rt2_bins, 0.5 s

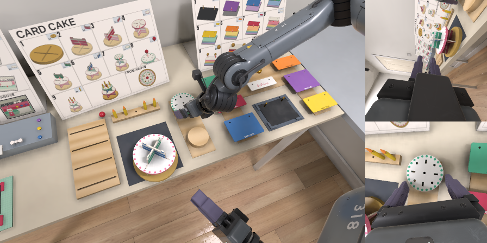R 464 -268 31, 53 -11 -84, -19 -98 0, 94. L 243 -27 121, 100 -6 -1, -1 1 -100, 20. Base. Camera 231 82 646, 30 -41 -86, -75 -65 5

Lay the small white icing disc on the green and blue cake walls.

0 130 128 119 128 128 128 1 128 128 128 128 128 128 201 128 128 128
